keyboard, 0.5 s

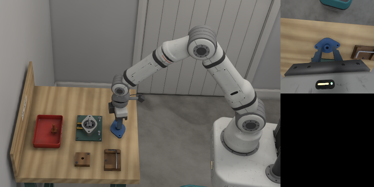R 32 1381 1217, 1 100 0, 21 0 -98, 36. Camera 1427, 6 70 71, 100 -9 0

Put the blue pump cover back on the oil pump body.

> d1 f21
